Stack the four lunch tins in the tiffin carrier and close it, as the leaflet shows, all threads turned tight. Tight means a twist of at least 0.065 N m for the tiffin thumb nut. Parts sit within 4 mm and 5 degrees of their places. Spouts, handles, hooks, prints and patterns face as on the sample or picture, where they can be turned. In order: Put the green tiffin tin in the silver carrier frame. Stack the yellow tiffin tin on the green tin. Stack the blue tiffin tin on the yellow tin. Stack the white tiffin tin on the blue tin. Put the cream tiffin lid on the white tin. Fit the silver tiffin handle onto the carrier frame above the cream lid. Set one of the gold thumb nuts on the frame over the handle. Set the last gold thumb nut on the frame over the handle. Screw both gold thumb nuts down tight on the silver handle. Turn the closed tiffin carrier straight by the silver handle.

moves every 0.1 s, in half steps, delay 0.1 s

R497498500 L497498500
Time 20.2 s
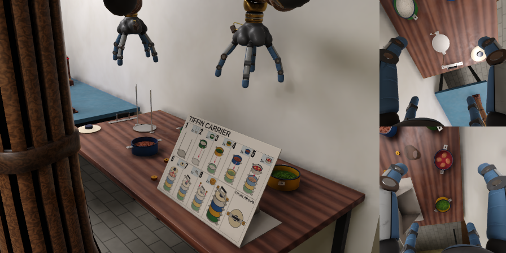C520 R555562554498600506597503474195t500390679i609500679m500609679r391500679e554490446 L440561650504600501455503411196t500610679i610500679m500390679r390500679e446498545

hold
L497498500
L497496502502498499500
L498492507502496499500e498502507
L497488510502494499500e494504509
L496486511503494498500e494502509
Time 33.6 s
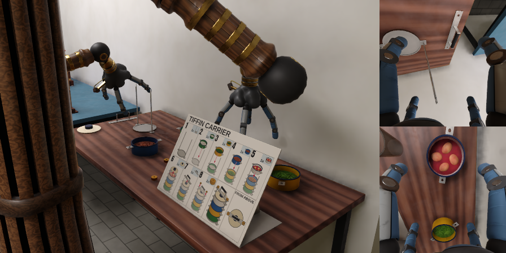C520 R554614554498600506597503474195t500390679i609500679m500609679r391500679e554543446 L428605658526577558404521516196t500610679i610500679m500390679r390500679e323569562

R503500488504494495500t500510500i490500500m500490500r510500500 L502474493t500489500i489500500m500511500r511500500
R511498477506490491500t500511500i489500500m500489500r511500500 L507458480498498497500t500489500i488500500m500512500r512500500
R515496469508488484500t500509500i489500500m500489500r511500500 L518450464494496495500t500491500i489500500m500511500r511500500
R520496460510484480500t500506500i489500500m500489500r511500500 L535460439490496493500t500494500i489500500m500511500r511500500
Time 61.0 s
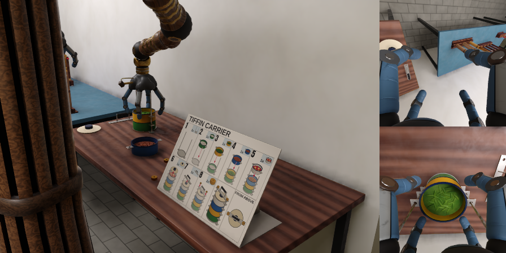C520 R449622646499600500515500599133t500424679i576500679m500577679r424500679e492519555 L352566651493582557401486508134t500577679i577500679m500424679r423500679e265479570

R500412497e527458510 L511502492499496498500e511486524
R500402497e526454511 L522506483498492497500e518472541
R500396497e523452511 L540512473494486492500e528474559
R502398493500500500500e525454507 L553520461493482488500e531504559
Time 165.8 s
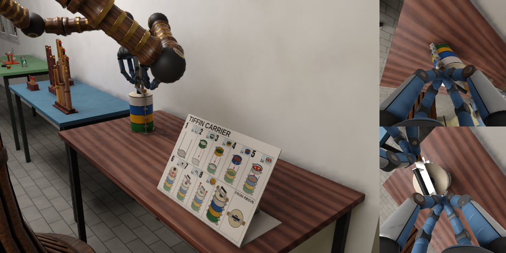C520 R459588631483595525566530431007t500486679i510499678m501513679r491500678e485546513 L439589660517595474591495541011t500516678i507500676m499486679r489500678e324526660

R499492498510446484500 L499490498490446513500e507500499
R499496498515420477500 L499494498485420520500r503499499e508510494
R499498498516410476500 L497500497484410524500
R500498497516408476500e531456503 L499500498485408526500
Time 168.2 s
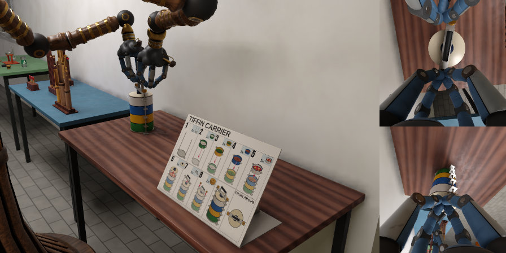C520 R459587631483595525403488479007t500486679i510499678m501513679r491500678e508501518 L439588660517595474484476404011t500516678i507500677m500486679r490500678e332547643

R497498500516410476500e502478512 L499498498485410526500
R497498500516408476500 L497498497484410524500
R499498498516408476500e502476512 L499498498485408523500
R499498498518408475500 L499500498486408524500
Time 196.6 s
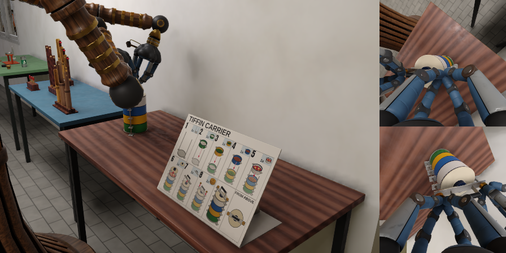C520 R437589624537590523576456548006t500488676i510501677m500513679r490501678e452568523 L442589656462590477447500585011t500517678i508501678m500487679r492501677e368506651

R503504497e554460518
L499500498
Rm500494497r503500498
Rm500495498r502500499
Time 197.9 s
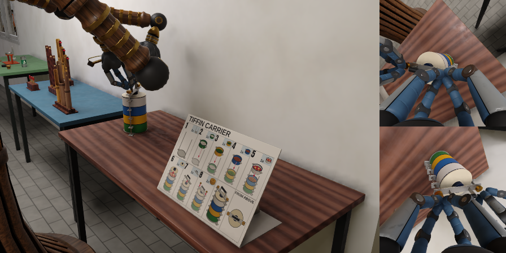C520 R436587624530590533560455566007t500486677i511500677m500513679r489500678e475553522 L442587657470590468426499568011t500517678i508501678m500487679r491501677e363507654

R505498496500412503500e576446429 L493500504499412498500
R503500497500408500500 L490500500499408498500
R503498497500408500500 L490498500499410498500e408540524
R503498497500412503500 L490500500499412498500e406540518
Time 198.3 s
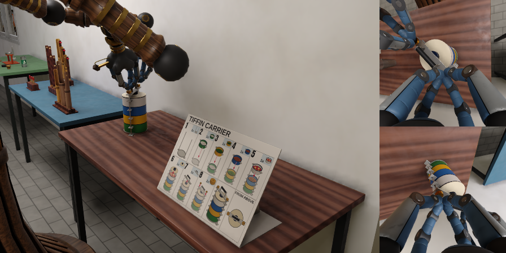C520 R436587624508590543513456589007t500486677i511500677m500513679r489500678e487544511 L442587657493590457401500515011t500517678i508501678m500487679r491501677e349513659

R504498499498416504500 L492498499499416498500e410542510
R506496501500420503500t500502500i498501500 L493500498499422498500
R504496502500426503500 L493498498499426498500
R504500502500438503500 L493500498499440498500
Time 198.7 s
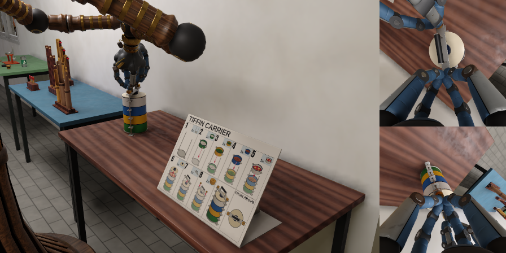C520 R436587624478590537454457577006t500486678i511500678m500513679r489500678e501525505 L442587657522590463414500448011t500517678i508501678m499487679r491501677e324524661

R501502502501454502500t500502499i497501499r503501499 L495504497500456500500e464522494
R501508502501474502500 L497512497500476500500
R500514500500494500500 L497516497
R499512498500510500500 L499512498500510500500
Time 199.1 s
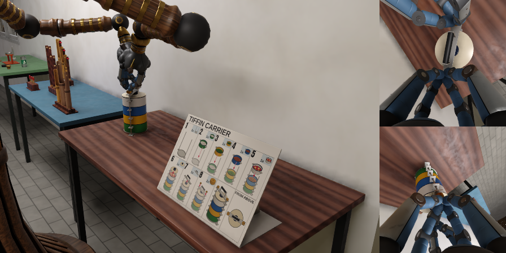C520 R436588624470590532439456565005t500488677i511501678m500513679r489500678e502522507 L442589657530590468427500432011t500517678i508501678m500487679r492501677e318528660

R497506497500524500500 L500504500500524500500
R496506498500540500500 L502504499498540501500
R494506499500552500500e481538492 L503504500498552501500
R493504498500560500500 L504502499500560500500
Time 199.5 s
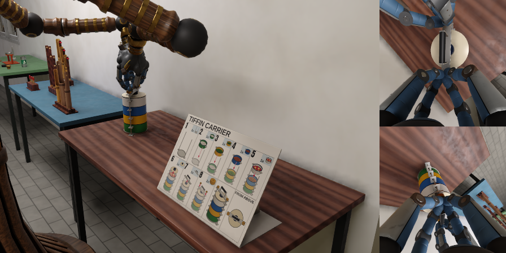C520 R436589624480590539458456579005t500489677i511501678m500513679r489501678e500527504 L442590657520590461411500453011t500517678i509501678m500487679r492502676e326525661

R493504498498564501500 L504502499500564500500e578462500
R493504498498564501500 L503502497500564500500
R493504501500564500500 L505502496500564500500
R493504501502564499500t500500499i496500497m500492496r504500497 L505502496500564500500
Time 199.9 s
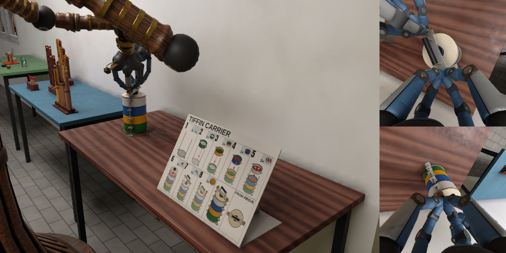C520 R436589624496590544494456590005t500489676i511501678m500513679r489501678e495536505 L442590657503590456400500493011t500517678i509501678m500487679r493502676e337519661

R493504501500564500500t500499500i498500498m500494497r502500498e451552535 L505502496501564502500r499498500e583464481
R493504501500566500500t500499501i498500499 L503502495501564502500
R493504501502566499500r502500499 L503500495500564500500i497499498
R494502502502564499500e443540550 L502500493500564500500
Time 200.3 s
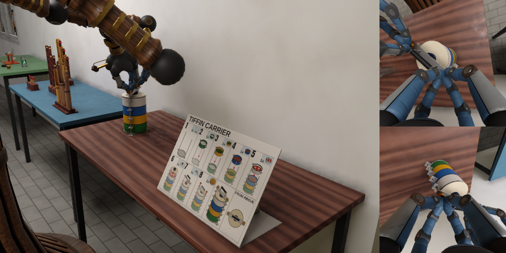C520 R437589624519590539540456580004t500489676i511502678m500513679r489501678e481550514 L442590657480590460410500545011t500517678i509501678m500487679r492502676e356511656

R494504502500564500500r503500499 L502500493502564499500
R494504502500562500500 L502500493502562499500
R494504502502556499500t500502499i492500496m500490495r508500496e450524549 L501500494500556500500e548480476
R494504502502546499500t500502498i491499494m500488493r509500494 L501500494500546500500
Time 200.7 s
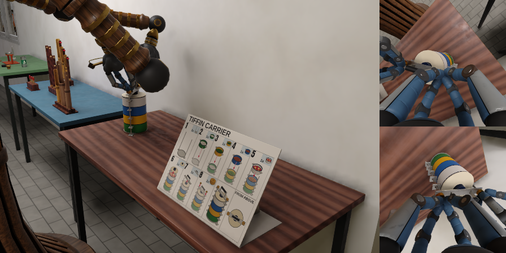C520 R436589624534590527571457555004t500490676i511502678m500513679r489501678e470556524 L442590657466590473439500579011t500517678i509501678m500487679r492502676e366507652

R496502501502536499500t500498501i498499499m500495498r502500499 L501500494501534502500
R497502500502520499500i499500499 L499500496501520502500
R497502500502508499500t500498501r502499499 L499500496500508500500
hold
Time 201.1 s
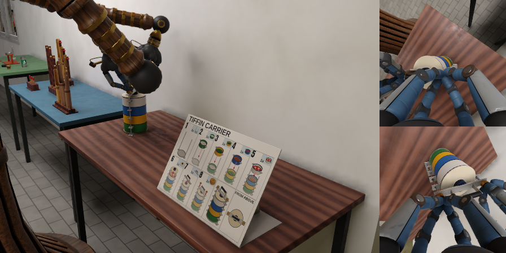C520 R436589624538590521579456543004t500490676i511502678m500514679r489501678e465558528 L442590657461590479452499588011t500517678i509501678m500487679r492501676e369505651

R499502498t500501500i492500496m500490494r508499496
Rt500498501i498500499m500495497r502500499
L497498497
R499492498e509488508 L497488497
R499482498500500500500e517478514 L497478497
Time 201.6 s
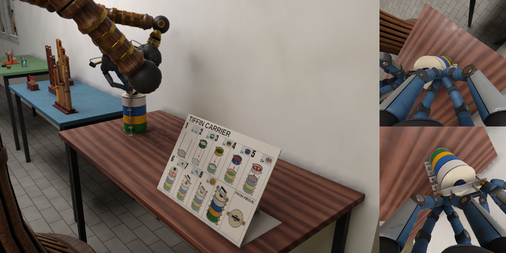C520 R436589624538590521579456543004t500489676i511502678m499513679r489501678e466557528 L442590657461590480452499588011t500517678i509501678m500487679r492501676e368505651

R499484498500496500500e516482507 L499482498500496500500
R497492497500488500500e515490496 L499492498500488500500
R497498497500466500500e531486475 L497498500500466500500
R500498497500444500500 L496500501500444500500i496499499r501499500
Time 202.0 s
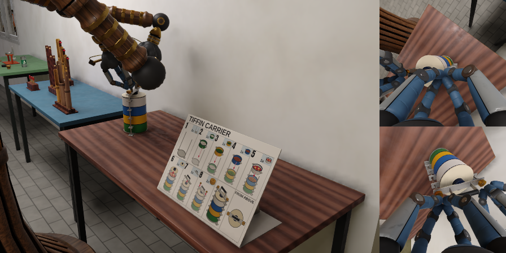C520 R436587624537590524575456549006t500487677i511501678m499513679r488500678e471554527 L442587656463590477446499584011t500517678i509501678m500487679r491501677e366505652

R503498495500424500500e570462437 L494500502499424498500
R503498495501410502500i497501499 L491498502499410498500e430530529
R505498496501406502500 L490498503499406498500i497499498e417534532
R503498497498408501500 L491498502499408498500e409540525
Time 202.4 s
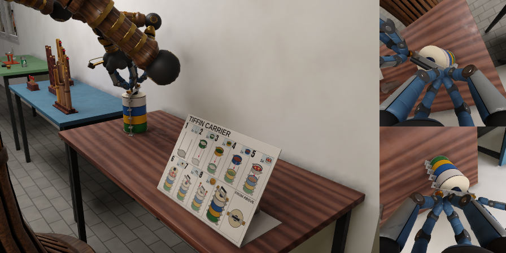C520 R436587624521590539542456579006t500487677i511501678m499513679r488500678e483547516 L442587657479590462412499547011t500517678i508501678m499487679r491501677e356509657

R503498497498412501500 L493500501499412498500e409544518
R504498499500416503500t500501500 L493498501499416498500
R506496501500420503500 L492498499499420498500
R506496501500422503500 L492498496499424498500e422540500
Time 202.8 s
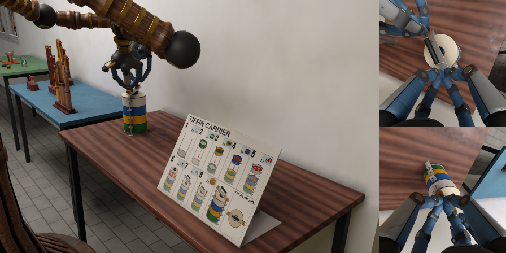C520 R436587624493590543483456588006t500487677i511501678m499513679r488500678e497532506 L442587657508590457402500481011t500517678i508501678m499487679r491501677e335518662

R503498500500430503500 L493500495499432498500e435532497
R501502502500448503500r503501499 L495504497499448498500
R501506502501466502500 L496508498500468500500
R500512500 L497516497500486500500
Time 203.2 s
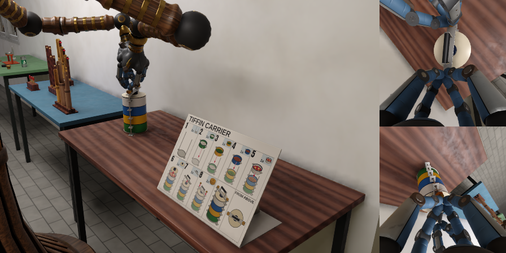C520 R436587624471590533441456568006t500488677i511501678m499513679r488500678e503519507 L442588657529590467425500434011t500517678i508501678m499487679r491501677e318527661

R499514498 L499516496
R499508498500504500500i496501498m501494497r504501498 L497510500500504500500
R497506500500510500500t500499501i497501498m501495497r503501498 L499506498500512500500
R497504500500524500500 L500504500500526500500
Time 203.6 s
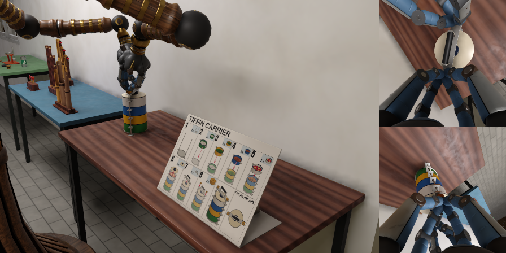C520 R436589624470590533440456566004t500489676i511502678m500513679r489501678e503521507 L442590657529590468426500433011t500516678i509501678m500487679r493501676e319528660

R497504500498540501500 L503504500500540500500
R496504498498554501500 L503504500500554500500e565468506
R494504499500562500500m500494497 L504504499500562500500
R494504499500566500500t500503498i490500494m500487493r510500494 L504504499501566502500i497499498
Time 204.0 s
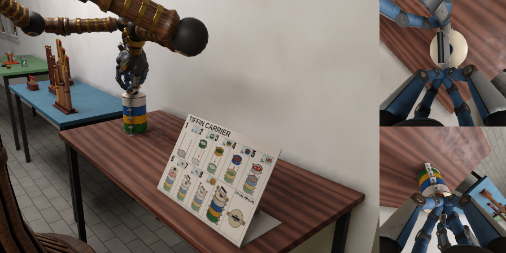C520 R436589624482590540464456582004t500490676i511502678m500514679r489502678e499529504 L442590657518590460408500460011t500517678i509501678m500487679r493502676e329522661

R494504499500568500500t500505497i486500491m500483490r514500491 L503502497501566502500r498498501
R493502501500568500500t500502499i491500495m500488494r509500495e459556526 L505502496500566500500e588462490
R493502501499566498500t500497502i499499499m500496498r502500499 L505502496500566500500
R493502501499566498500t500497502i499499500m501496498 L505502496501566502500
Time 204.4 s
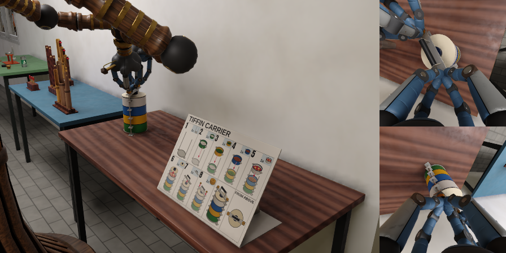C520 R436589624503590544508456590002t500491675i510502677m499513679r489501677e490541509 L442590657497590456400500508011t500516678i509501678m500487679r493502675e346514659

R493502501502568499500r502499499 L503502495501568502500
R493502501502568499500 L503502495500568500500
R494502502500568500500e441540554 L502500493500566500500e570472471
R494504502500568500500 L502500493500566500500
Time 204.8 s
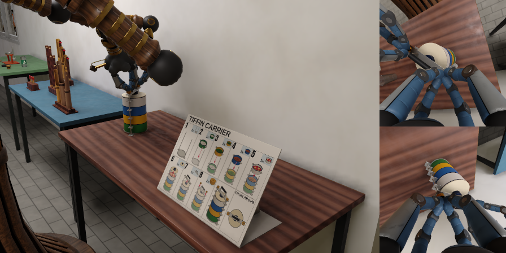C520 R436589624523590537549456575004t500490675i512502678m500513679r488501678e478551518 L442590657476590463416500555011t500517678i510501678m500487679r494502675e361509654

R494504502500564497500t500500499i493500496m500491495r506500496 L502502493500564500500
R496502501500556497500t500501500i492500496m500490495r507500496e450524546 L502500493500556500500
R496502501502544499500t500502499i491499495m500489494r509499495 L501500494500544500500
R497502500502524499500t500503499i490499494m501487493r511499494 L499500496503524500500
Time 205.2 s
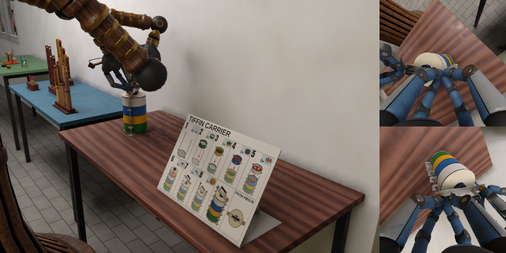C520 R436589624537590523576457548003t500490675i511502678m500513679r489501677e467557528 L442590657463590476447500585011t500517678i510501678m500487679r493502675e368506651

Rt500504499i488499494m501486493r512499494
Rt500505498i487499493m501484492r514499493 L499500496500502500500
Rt500504499i488499494m500486493r512499494
Rt500501501i493499497m500491496r507499497
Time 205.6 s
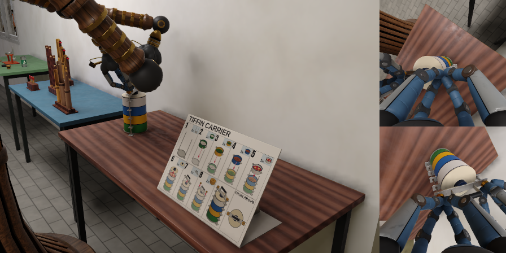C520 R436589624539590521579456543001t500491675i510502678m500512679r490501678e466557528 L442590657461590480453499588011t500517678i509501678m500487679r493502675e369506650

R500498500r508499496 L499498498
R500490500r508499496e506492508 L499486498
R499484498500500500500i492499496m500490495r509499496e512488508 L499478498
R499486498500494500500t500504498i490499495m500489494r510499495 L499482498500494500500
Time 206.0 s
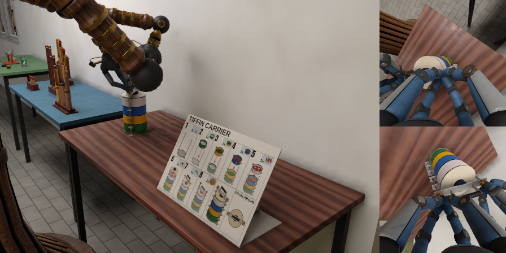C520 R436588624539590521579456543003t500490677i511501679m500512680r489501679e467556529 L442589657461590480453499588011t500516678i509501678m500487679r492501676e369505651

R499492498502482499500t500505497i489499494m500487493r512500494 L497492497500484500500
R500496497502460499500t500506497i488499493m500486492r513500493 L496496498500466500500e493504504
R502498496500438500500t500507497i487499493m500485492r514500493 L496498501499448498500
R503498495500420503500r514500492e575458433 L497498503499432498500
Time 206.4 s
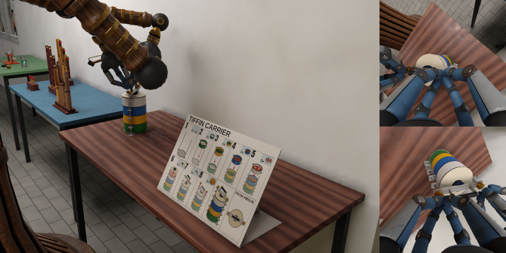C520 R436587624534590529567456559002t500490678i510501679m500512680r489500679e475552523 L442587657466590473437499578011t500516678i509501678m500487679r491501676e364506653

R503498495500408503500t500501499i495500497m501494496r505500497 L494500502500422500500
R503498495500404500500i495500497m501494496e581432428 L493500501500420500500e435526525
R503498497501408502500t500501499i495500497 L491500502499424498500
R502498499500442503500 L494498502499454498500
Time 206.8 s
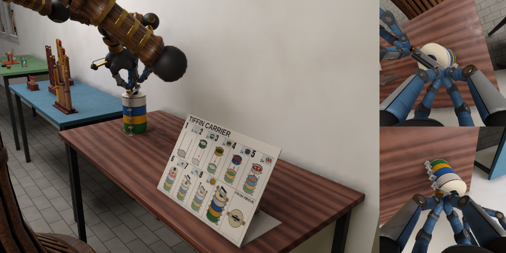C520 R436587624509590543515456588004t500489678i511501679m500512680r489500679e491539509 L442587657486590459405499531011t500516678i509501678m500487679r491501677e349512659

R502498499r505501497 L497498500499484498500
Ri495500497
hold
R499498498500500500500t500501499 L499498498500500500500
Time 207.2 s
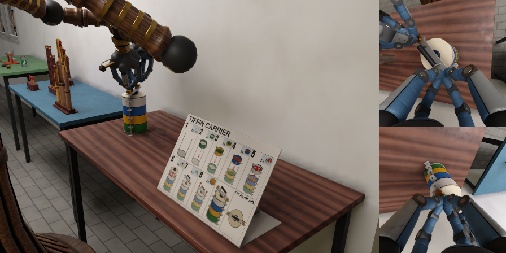C520 R436587624500590544500456590004t500489678i511501679m500512680r489501679e493537507 L442587657492590457401500517011t500516678i509501678m500487679r491501677e347513660

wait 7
Ri495500497m500494496r505500497
Rm500494496
Rm500494497
hold
hold
hold
Ri495499498
hold
hold
hold
hold
hold
hold
R500500500500466500500 L493500498500472500500
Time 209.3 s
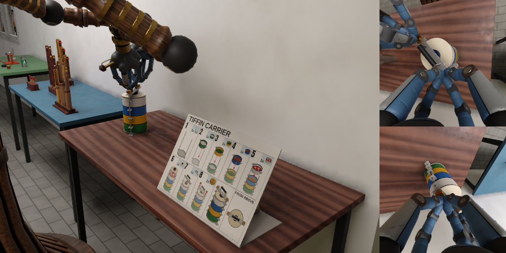C520 R436587624500590544500456590004t500488678i511500679m500512679r489500679e493537507 L442587657492590457401500517011t500516678i509501678m500487679r491501677e347513660

R501500502500430500500i496500497m500495497 L489502499500444500500
R503498503500420500500 L487502500499434498500e425536510
R501498502500424500500 L492500499499436498500e430530506
R501500502501438502500 L494500499499448498500
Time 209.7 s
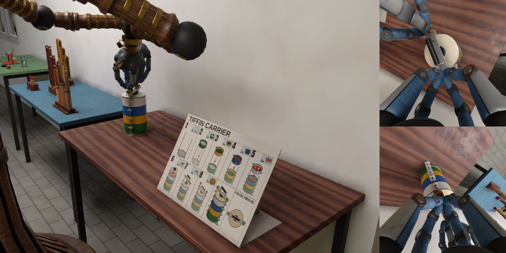C520 R436587624478590538454457577004t500488678i512500679m500512679r489500679e501524506 L442588657512590458404500472011t500516678i509501678m500487679r491501677e331520662

R503504500500456503500 L496506498499466498500
R502510499498476501500 L497512497500482500500
R499514498500492500500 L499516498
R497512497500502500500 L497512497
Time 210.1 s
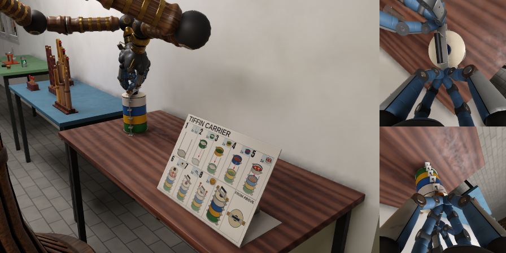C520 R436589624470590532439456566003t500490677i512501679m500512679r489501679e503520508 L442590657519590461410500456011t500516678i509501678m500487679r492501676e326524661

R497508497500506500500r504500498 L497508497500506500500
R496508498500516500500 L500508497500516500500i496498498
R496506498500532500500 L500506497500528500500
R496506498500548500500t500499501r504500498 L502506496500540500500
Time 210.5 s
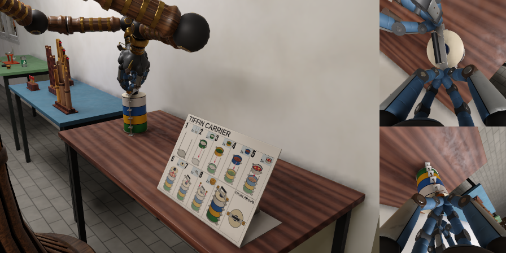C520 R436589624475590536448456573002t500491676i512501679m500513679r489501679e502523506 L441590657515590459406500466010t500516678i509501678m500487679r493501675e329522661

R493506498500558500500e476546493 L503506497500550500500
R493506498500564500500i495499497m500493496r505500497 L502506496498554501500
R493506501500566500500t500501500i492499496m500490495r508499496 L503506495498556501500i496499498e574466489
R493506501500566500500 L503506495500556500500
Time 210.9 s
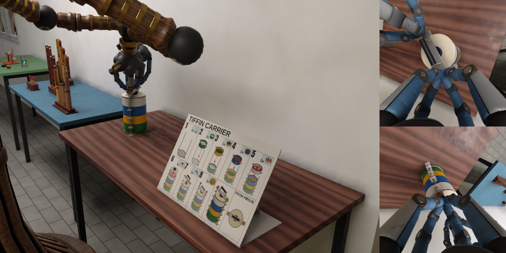C520 R436589624491590543480456588002t500491676i511501678m500513679r489501679e498531505 L442590657501590456400500499010t500516678i510501678m500487679r494501675e339518660

R493506501500566500500t500502500i491499496r509499496 L502506493500556500500
R493506504500568500500m500490495e451556535 L502504493501556502500m500504498
R493506504500568500500e448550543 L502506493501556502500
R494506505500566500500t500502499i491499495m500489495r509499495e444550546 L501506492500556500500
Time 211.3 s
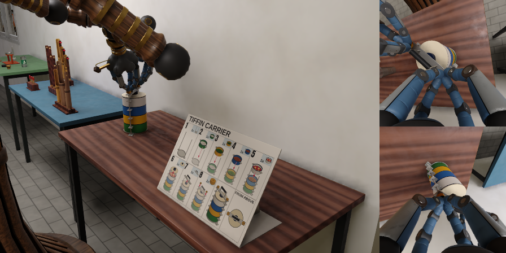C520 R436589624514590541530457585001t500491677i511502679m500513680r489501679e485545512 L442590657481590461410500544011t500516678i510501678m501487679r494501675e356511656

R495506504500566500500t500503499i489498495m500487494r511499494e441546548 L499504493500558500500
R495506504502568499500t500502499i491498495m500489494r510499495 L499504493500558500500
R495506504502568499500t500503499i490499495m500488494r511499495 L499504493500556500500
R495506504502560499500i488499494m500487493r512499494e446528547 L498504491500550503500
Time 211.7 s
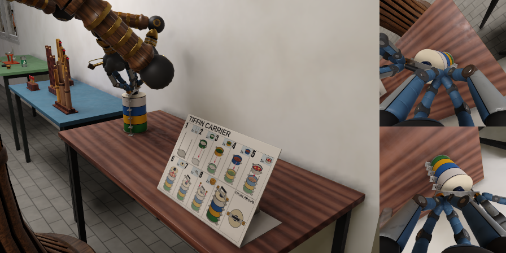C520 R436589624532590529567457561001t500491677i511501679m500512680r489501680e472555523 L442590657467590472436501576011t500516678i510501678m501487679r493501675e365507652

R495506504502550499500t500505498i487499493m500486492r513499492 L498504491500542503500
R497506503502534499500t500505497i486499492m500484491r514499491 L498504494500528500500m500505498
Rt500504498i488498493m500486492r513499493 L496504495500512500500
Rt500502499i491498495m500489494r509499495
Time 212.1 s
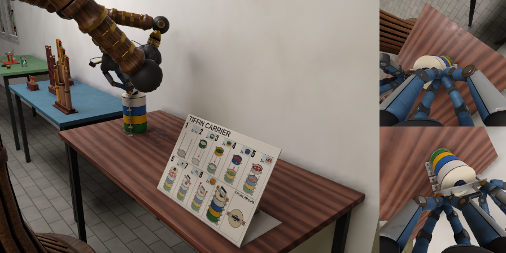C520 R436589624538590520579457543001t500492677i510502679m500512680r489501679e466557529 L442590657462590479452500588011t500516678i510501678m501487679r494501675e368506651

hold
hold
L497502497
R498496501e507492505 L496492498
R498486501e510486510 L495482497
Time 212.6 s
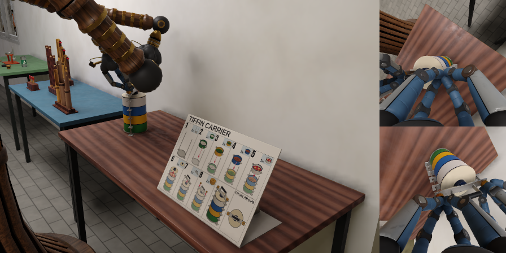C520 R436589624539590520579456543002t500491677i511501679m500512680r489501680e466557529 L442590657461590479453500588011t500516678i509501678m500487679r492501676e368506651

R500486500500496500500i490499495r510499495 L496482498500496500500m500505497
R499490498500486500500t500505498i489499494m500488494r512499494 L497490500500486500500
R499496496502464499500t500506497i488499493m500487493r513500493 L497496500500464500500e493502504
R501498494502442499500t500507496i486500492m500486492r514500492 L497498500499442498500
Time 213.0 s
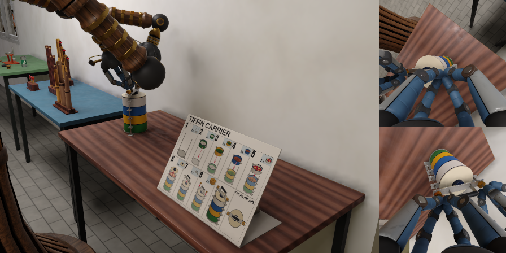C520 R436587625536590526573456553001t500490678i511500679m500511680r489500680e470554527 L442588657464590475441500581010t500516678i509501678m500487679r491501676e366505652

R503498495500422500500t500508496i485500492m500484491r515500491e573460437 L495498504499422498500
R505498496498410501500t500508495i484499490m500483490r516500490 L493500504500410500500
R505498496500406503500t500503499i492499496m500491496r508500496e581436428 L491500502500406500500e418536529
R502498496500408503500t500501499i494500497m501494497r506500497 L490500500499408498500e408538527
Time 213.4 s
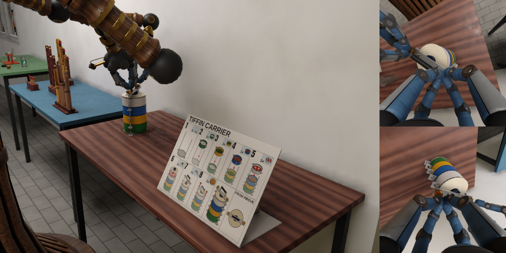C520 R436587625514590542526456586001t500490678i511500679m500511680r489500680e486544513 L442588657487590459404499529010t500516678i509501678m500487679r491501677e350512659

R503498497500412503500i495500497m501494496 L490498500499412498500e407540520
R504498499500416503500 L492498499499418498500e410544510
R506498501500420503500 L492498499499422498500
R506498501500422503500 L493500498499424498500e421542498
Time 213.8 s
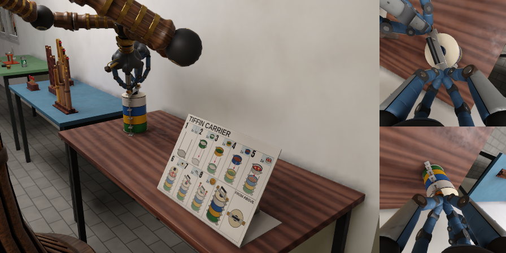C520 R436587624486590541470457585003t500489678i511500680m500512680r489500680e499528506 L441588657514590459406500467010t500516678i509501678m500487679r491501677e329521662

R504498502501430502500t500502499 L495502497499432498500
R501502502501450502500 L495504497499450498500
R500508500498470501500m500493497r506501497 L495508497499470498500
R500512500500486500500 L497516497500488500500
